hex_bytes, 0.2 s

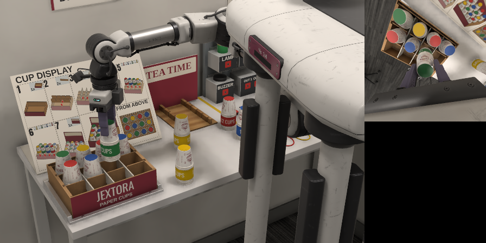R -210 679 1258, -1 100 -1, 24 1 97, 43. Base. Camera 869, -1 47 88, 100 1 0

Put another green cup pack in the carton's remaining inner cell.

8027F88B67E47FF800A4C800800800
